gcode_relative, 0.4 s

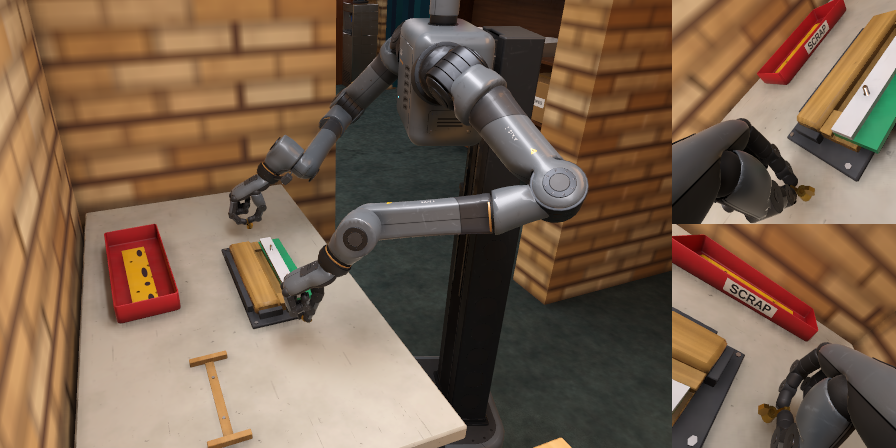R 532 -2 39, 6 4 -100, 98 16 7, 0, tips 17 35 108, 24 51 109, 6 44 68, -13 41 60. L 359 416 51, -1 0 -100, -100 2 1, 0, tips 16 -40 123, 24 -53 125, 6 -44 64, -13 -42 57. Base. Camera 312 1267 696, -2 -89 -46, -100 2 0

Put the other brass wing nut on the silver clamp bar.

T1 G91 G1 X-23.0 Y32.3 Z26.0 A-0.1 B-0.2 C15.3 S0.2
T1 M100 (middle) 0.0 0.1 -4.3
T1 M100 (ring) -0.1 1.0 -3.0
T2 G91 G1 X8.2 Y-45.5 Z27.8 A0.0 B-0.2 C-1.1 S0.0
T2 M100 (thumb) 1.6 0.0 0.7
T2 M100 (middle) 0.0 -1.0 -0.3
